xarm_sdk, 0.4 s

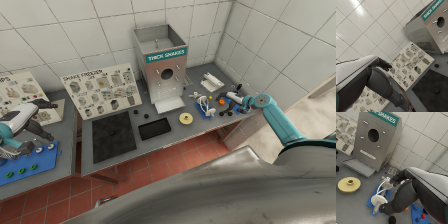R 413 -477 892, 21 28 -94, 98 -5 20, 67, tips 15 6 124, 24 87 126, 6 88 125. L 448 280 1100, 31 -5 -95, -94 16 -31, 96, tips 15 12 123, 21 -106 124, 4 -106 125. Base. Camera 100 -25 1476, 53 -20 -82, -35 -94 0
right.set_servo_cartesian([412.9, -477.2, 892.0, 168.0, -16.5, 90.3])
right.set_gripper_position(590)
right.move_thumb(15.2, 5.9, 124.4)
right.move_index(23.8, 87.2, 125.6)
right.move_middle(6.2, 87.9, 125.3)
left.set_servo_cartesian([448.0, 279.5, 1099.9, -161.9, 0.0, -99.6])
left.set_gripper_position(850)
left.move_thumb(15.2, 12.0, 123.1)
left.move_index(21.2, -105.7, 124.2)
left.move_middle(4.1, -106.2, 125.3)
base.move(0.0, 0.0, 0.0)

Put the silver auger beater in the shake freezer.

right.set_servo_cartesian([423.2, -493.9, 834.1, 166.6, -17.9, 90.6])
right.set_gripper_position(594)
right.move_thumb(15.4, 5.6, 124.4)
right.move_index(23.8, 87.4, 125.6)
right.move_middle(6.2, 88.1, 125.3)
left.set_servo_cartesian([448.1, 279.5, 1099.7, -161.9, 0.0, -99.6])
